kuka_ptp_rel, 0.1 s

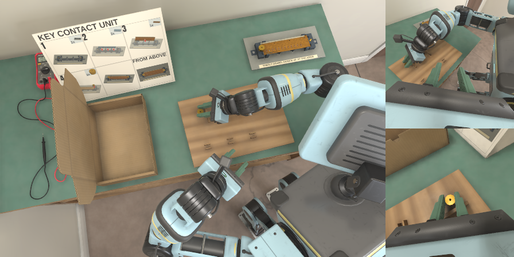R joints 118 7 -85 86 -120 55 34, 600 143 36, 45 55 -71, 78 -63 0, 23. L joints 99 49 -10 128 -61 94 2, 367 185 267, 14 -78 -61, -98 -18 0, 40. Torso joints 283. Base. Camera 353 355 1049, 20 -14 -97, -55 -83 1

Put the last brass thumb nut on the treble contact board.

R: PTP_REL {A1 0.53, A2 0.11, A3 0.51, A4 0.20, A5 0.62, A6 0.61, A7 -0.19}
R: GRIP(17.1)
